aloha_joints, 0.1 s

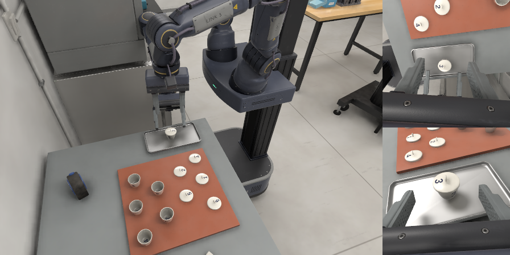R joints 5 90 54 94 43 -14 49, 440 270 40, 18 89 -43, 98 -20 -1, 90. L joints 18 18 6 82 -23 76 -110, 463 389 218, 0 0 -100, 98 -21 0, 60. Torso joints 526. Camera 580 950 684, -22 -69 -69, -95 31 0
[0.314, 0.322, 0.103, 1.430, -0.393, 1.327, -1.915, 0.54, 0.093, 1.563, 0.948, 1.638, 0.756, -0.237, 0.849, 0.82, 0.526]

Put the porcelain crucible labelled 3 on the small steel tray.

[0.311, 0.322, 0.104, 1.429, -0.395, 1.330, -1.911, 0.54, 0.098, 1.563, 0.950, 1.641, 0.756, -0.239, 0.850, 0.82, 0.526]
